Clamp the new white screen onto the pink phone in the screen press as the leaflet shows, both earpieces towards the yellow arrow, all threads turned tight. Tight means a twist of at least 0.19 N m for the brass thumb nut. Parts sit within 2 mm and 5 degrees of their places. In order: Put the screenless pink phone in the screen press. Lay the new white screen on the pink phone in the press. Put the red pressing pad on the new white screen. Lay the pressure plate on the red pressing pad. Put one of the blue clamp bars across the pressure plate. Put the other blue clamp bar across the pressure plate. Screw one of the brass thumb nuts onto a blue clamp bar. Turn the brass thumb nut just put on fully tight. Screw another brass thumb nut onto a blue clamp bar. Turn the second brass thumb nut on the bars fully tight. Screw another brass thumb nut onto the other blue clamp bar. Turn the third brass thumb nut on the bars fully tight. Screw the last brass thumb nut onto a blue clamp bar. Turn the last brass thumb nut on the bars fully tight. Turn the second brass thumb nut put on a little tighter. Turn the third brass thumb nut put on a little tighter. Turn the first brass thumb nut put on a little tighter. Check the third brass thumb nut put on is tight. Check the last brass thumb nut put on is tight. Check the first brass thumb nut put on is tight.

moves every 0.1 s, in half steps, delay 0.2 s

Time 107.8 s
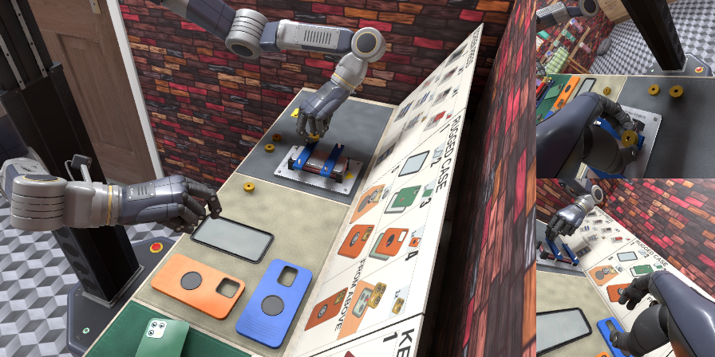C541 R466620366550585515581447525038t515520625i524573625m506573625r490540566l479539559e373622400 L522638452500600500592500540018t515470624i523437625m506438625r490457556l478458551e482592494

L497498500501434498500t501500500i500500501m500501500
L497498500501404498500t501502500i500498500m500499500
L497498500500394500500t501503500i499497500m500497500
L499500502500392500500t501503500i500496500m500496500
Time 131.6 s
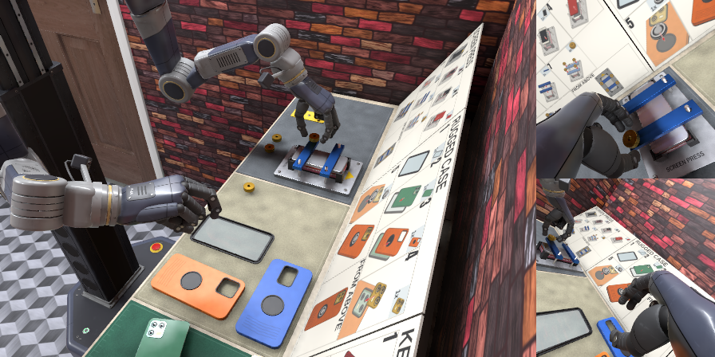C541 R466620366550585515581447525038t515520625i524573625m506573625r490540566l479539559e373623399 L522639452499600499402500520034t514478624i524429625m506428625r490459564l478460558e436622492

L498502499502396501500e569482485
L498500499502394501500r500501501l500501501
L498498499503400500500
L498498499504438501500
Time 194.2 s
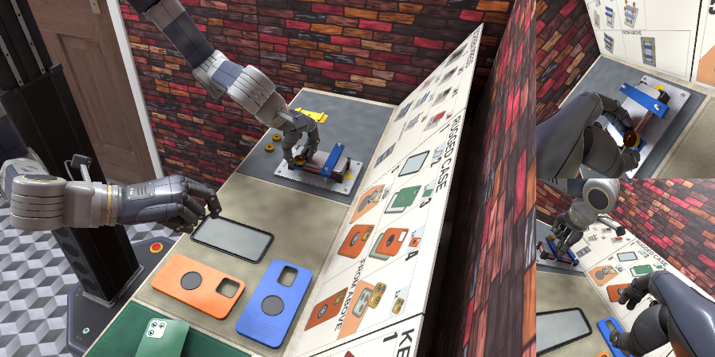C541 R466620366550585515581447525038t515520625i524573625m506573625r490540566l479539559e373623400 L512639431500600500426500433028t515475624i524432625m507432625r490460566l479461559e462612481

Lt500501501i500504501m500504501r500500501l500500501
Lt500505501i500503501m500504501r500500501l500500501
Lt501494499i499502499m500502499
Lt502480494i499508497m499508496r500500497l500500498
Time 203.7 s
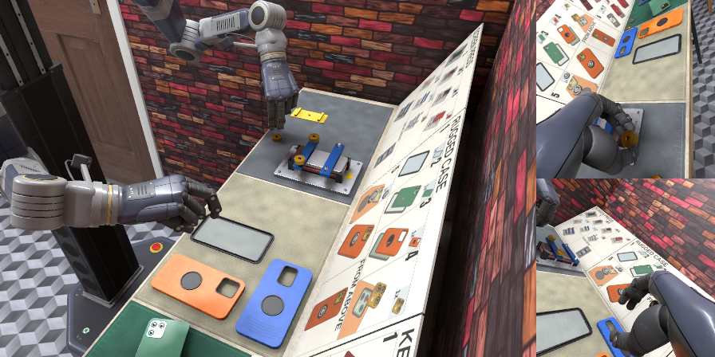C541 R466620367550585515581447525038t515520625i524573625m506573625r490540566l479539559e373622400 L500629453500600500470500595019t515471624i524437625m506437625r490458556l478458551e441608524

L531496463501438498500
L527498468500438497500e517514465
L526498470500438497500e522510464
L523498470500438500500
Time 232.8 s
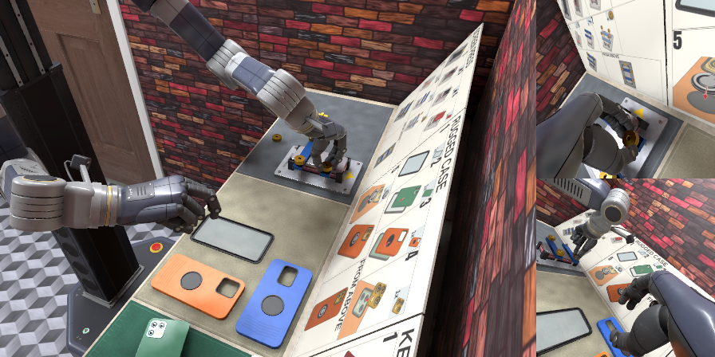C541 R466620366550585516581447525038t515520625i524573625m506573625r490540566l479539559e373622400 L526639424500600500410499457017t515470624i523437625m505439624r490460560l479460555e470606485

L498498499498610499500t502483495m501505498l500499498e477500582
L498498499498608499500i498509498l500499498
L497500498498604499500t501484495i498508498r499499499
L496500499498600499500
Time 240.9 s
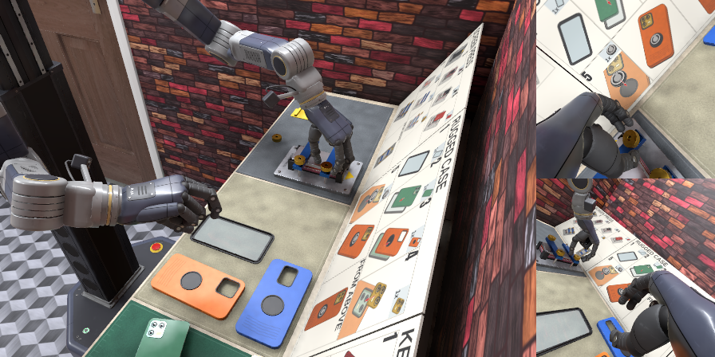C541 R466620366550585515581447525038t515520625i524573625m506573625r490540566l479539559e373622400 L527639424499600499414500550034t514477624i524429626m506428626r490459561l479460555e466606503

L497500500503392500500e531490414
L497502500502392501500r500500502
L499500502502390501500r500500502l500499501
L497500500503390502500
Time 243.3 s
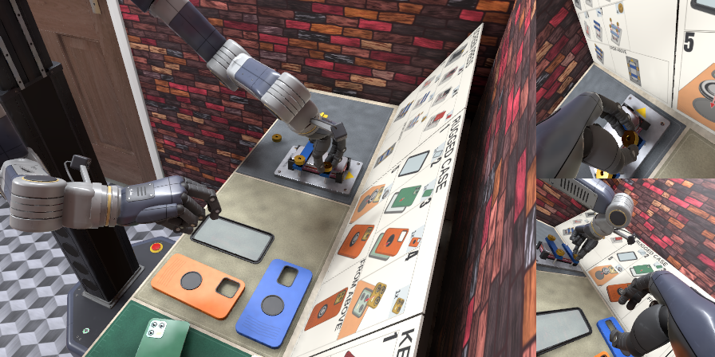C541 R466620366550585516581447525038t515520625i524573625m506573625r490540566l479539559e373622400 L526639424500600500421500438018t515470624i524437625m506437624r491460561l479460555e473603477

L499498502498610499500t501480493i499510497m500507497l500499498
L499498502498610499500t501482494i499509497m500506497e484494579
L499498502498606499500t501483495m500506498r499499499
L499498502498602499500t501484495m500506498r499499499l500499499
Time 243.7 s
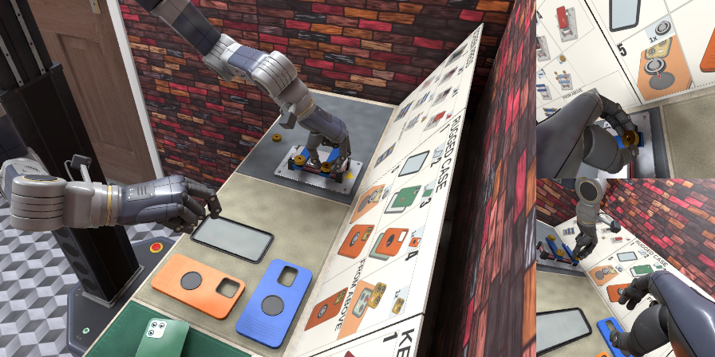C541 R466620366550585516581447525038t515520625i524573625m506573625r490540566l479539559e373622400 L526639424499600500403499525018t515470624i524437625m506437625r491459558l479459552e466607500

L499498502500600500500i498509497
L499500502499598502500r500499499
L499500502499598502500t501485495r500499499
L499498502497598500500
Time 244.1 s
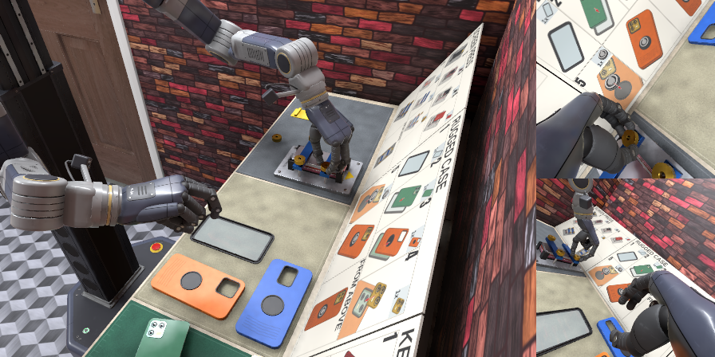C541 R466620366550585515581447525038t515520625i524573625m506573625r490540566l479539559e373622400 L526639424500600502448499585018t515470624i524437625m506437625r490458557l478458551e471599509

L499498502497600500500
L497498500499604502500t501483495i498510497m500507497r500499500
L498496499499596502500e557444425
L498496499497558500500t501482495i498511497m500508497
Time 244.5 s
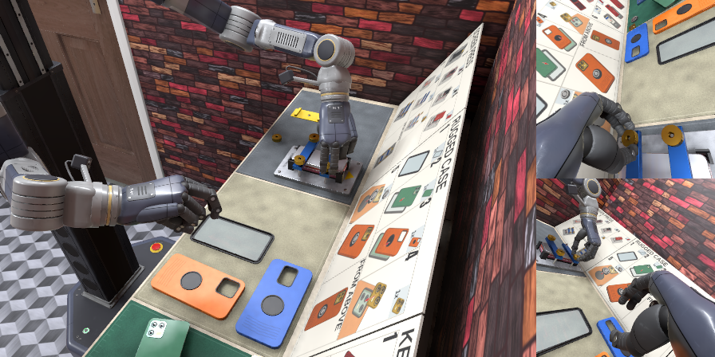C541 R466620366550585515581447525038t515520625i524573625m506573625r490540566l479539559e373622400 L526639424500600501519499598018t515469624i524437625m506437625r490458556l478458551e482589500

L497496500498520499500t501482494
hold
Li499510497
L498498499500490500500t501488497i499507498m500505498
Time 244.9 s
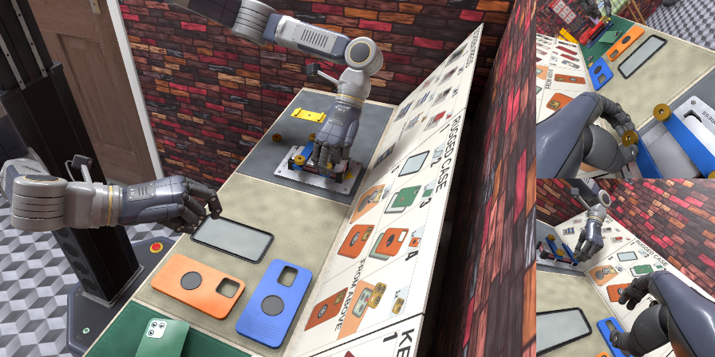C541 R466620366550585515581447525038t515520625i524573625m506573625r490540566l479539559e373622400 L526639424500600500553500585018t514470624i524437625m506437625r490457556l478458551e486585495

L498498499502450501500t501497499i500502499m500502499
L497498500503412500500t500501500i499499500m500499500e455542568
L499498502501400498500t501502500i499497500m500497500
L499500502498400499500t501503500i499496500m500496500
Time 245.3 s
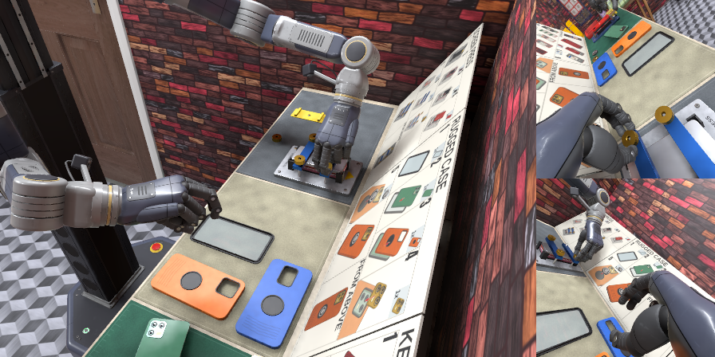C541 R466620366550585515581447525038t515520625i524573625m506573625r490540566l479539559e373623400 L526639424499600501530499595019t514471624i524437625m506436625r490457556l478458551e481590503

L497500500498402499500t501504500i500495500m500496500
L497498498500406500500t500506500i500494500m500494500r500500503l500502504e464530514
L498498499500406500500t500504500m500496500r500501504l500501503
L500498500500402500500i500498500r500502507l501502506
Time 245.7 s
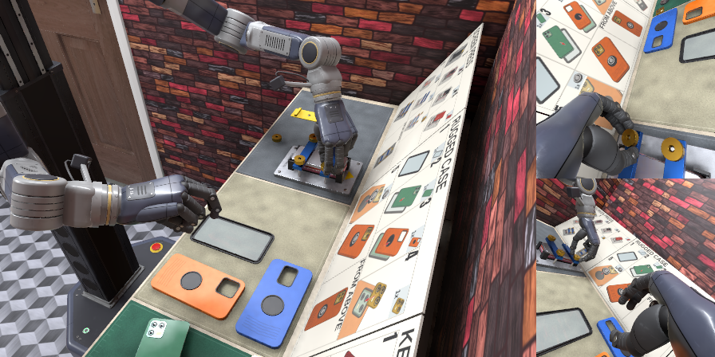C541 R466620367550585515581447525038t515520625i524573625m506573625r490540566l479539559e373622400 L526639424500600500457500590028t514474624i523432625m506432625r490457556l478458551e471599510

L498498499500400500500t501501500
L498500499500396500500r500500503l500501504e499524436
L497502500503392500500r500500502l500500502
L499502502503390500500r500500502l500500502e526496413
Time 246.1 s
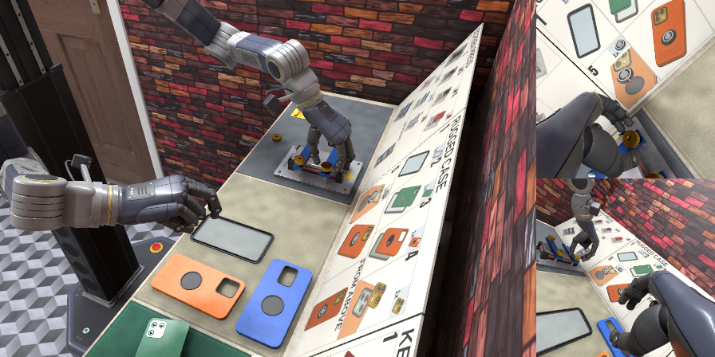C541 R466620366550585515581447525038t515520625i524573625m506573625r490540566l479539559e373622400 L526638424499600499408500538034t515477624i523428626m506428625r490459563l479461557e467606501

L499500502502390501500r500501502
L499498502502390501500
L496500502503392502500r500501501e528470397
L494500501503392502500
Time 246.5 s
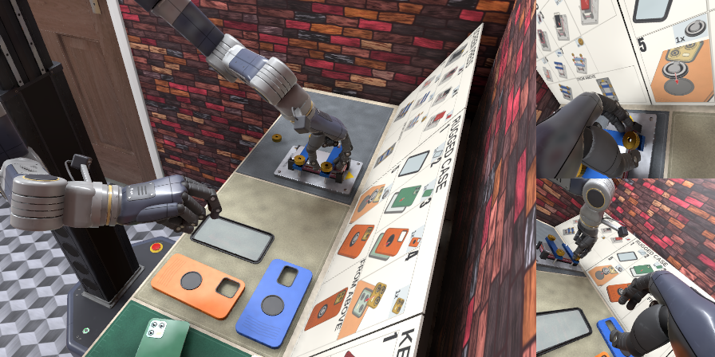C541 R466620366550585515581447525038t515520625i524573625m506573625r490540566l479539559e373622400 L527638424500600498409499459034t515477624i523428626m506428625r490459565l479461559e472604481

L493498500502412501500
L494498498502456501500
L497498500502488501500
hold
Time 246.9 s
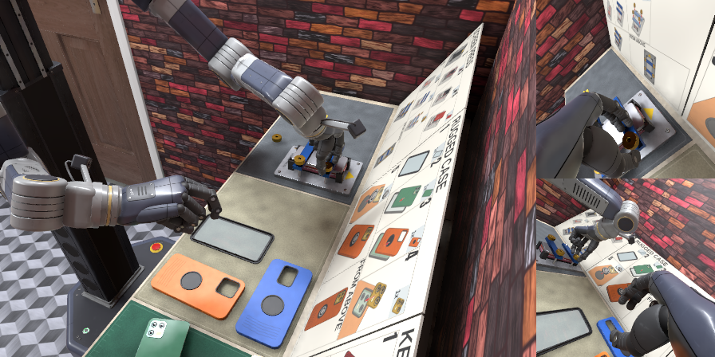C541 R466620366550585515581447525038t515520625i524573625m506573625r490540566l479539559e373622400 L527639424500600499453500412034t515477624i523428626m506428625r490460566l479461560e475599467

hold
Lt500493500i500506500m500507500
Lt500490500m500510500
Lt500496500i500506500m500504500
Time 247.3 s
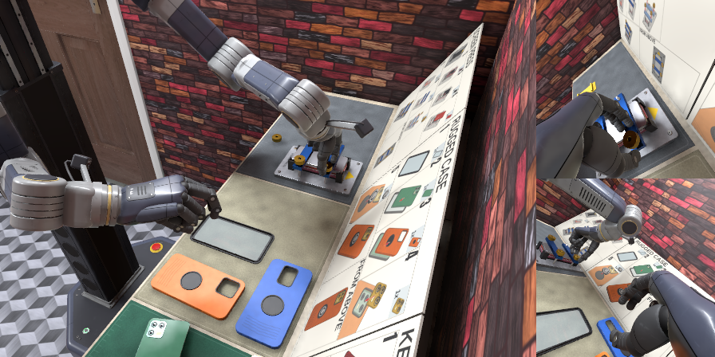C541 R466620366550585515581447525038t515520625i524573625m506573625r490540566l479539559e373622400 L526639424500600500458500409034t515477624i523429626m506428625r490460566l479461560e475598465

Lt500501500i500506500m500505500
Lt501493498i500504499m500502499r500500499
Lt502481494i499508497m500508497r500500497l500500498
Lt502477493i499509497m500509496l501500497
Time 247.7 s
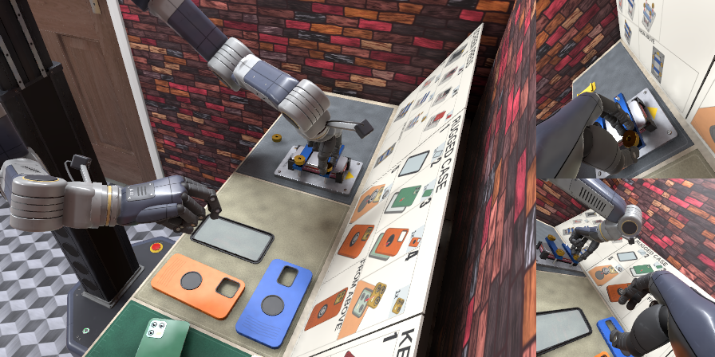C541 R466620366550585515581447525038t515520625i524573625m506573625r490540566l479539559e373622400 L526639424500600500458500409022t515473624i524436626m506436625r490460566l479461560e475598465

Lt502481494i499508497m500507497r500500497
L499498504500520500500t501481494i499509497m500508497r500500497l501499497
L500498503498562499500t501480494i498510497r500500497e496522558
L500498503498596499500m500509496r500500497l500500498
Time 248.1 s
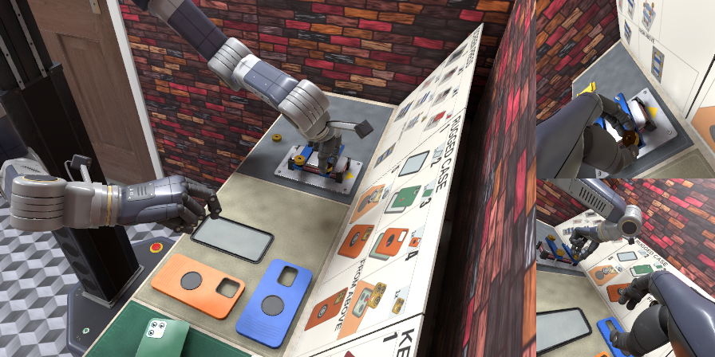C541 R466620366550585515581447525038t515520625i524573625m506573625r490540566l479539559e373622400 L526639424500600500458500409018t515470624i524437625m506437625r490460563l479461557e475598465

L500498503500608500500t502477492i498510497m500510496r500500497l500500498
L500500503500608500500t502476492i498511497l500500498e476524598
L499498502498608499500t502477492m499509496r500499497l500499498
L500498500498608499500t502478493i499510497m499508497l500499498e473508591
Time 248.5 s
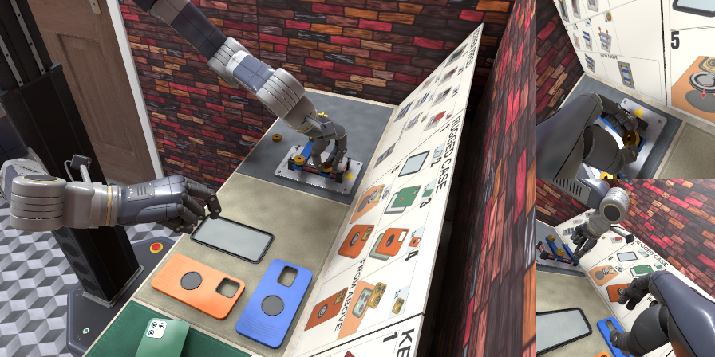C541 R466620366550585516581447525038t515520625i524573625m506573625r490540566l479539559e373623400 L526639424499600500413499450018t515471624i524437625m506438624r491460560l479460554e472604481

L498500499500610500500t502480493m499507497
L498498499498608499500t502481494i499509497r499499499l500499499e494482571
L498498499498604499500t501482494l500499499
L497498500498600499500t501483494i498508497m500506497r499498499
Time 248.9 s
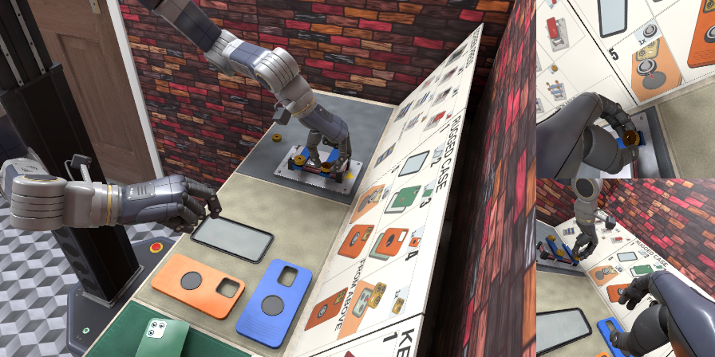C541 R466620366550585515581447525038t515520625i524573625m506573625r490540566l479539559e373622400 L526639424499600501408499538017t516470624i524437625m505438624r491459557l479459552e467604504

L497500500499596502500
L497498500499594502500t500483495i498509497m501507497
L497498500499596502500t500482494i498511497m501508497
L497498500499598502500t500480493i498512496m500510496
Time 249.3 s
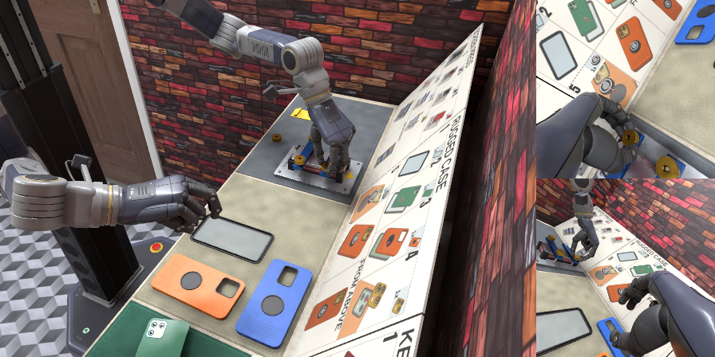C541 R466620366550585515581447525038t515520625i524573625m506573625r490540566l479539559e373622400 L526639424500600501458499591018t516469624i524436625m505437624r490457556l478458551e473596510

L497498500499602502500
L496498499499604502500
L496496499497574500500
L496496499497532500500
